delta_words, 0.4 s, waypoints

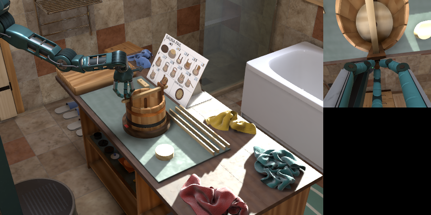R -191 1106 1737, 1 100 1, -7 1 -100, 13, tips 0 -14 152, 13 7 152, -13 8 152. Base. Camera 2184, -1 56 83, 100 1 0

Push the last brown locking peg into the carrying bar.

R up 4 near 1 open 11t500494500i504502500m496502500 B500500500
